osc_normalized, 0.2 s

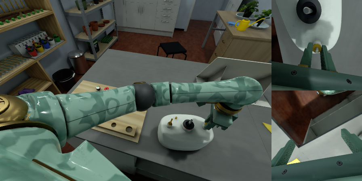R 305 -290 189, 0 0 -100, 0 100 0, 110. L 498 -73 147, 1 0 -100, 99 16 1, 19. Base. Head 35 47. Camera 141 45 598, 56 39 -74, 57 -82 0

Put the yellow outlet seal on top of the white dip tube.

[0.000, 0.000, 0.000, 0.000, 0.000, 0.000, -1.00, 0.000, 0.001, -0.002, 0.000, 0.000, 0.000, 0.49, 0.000, 0.000, 0.000, 0.000, 0.000]
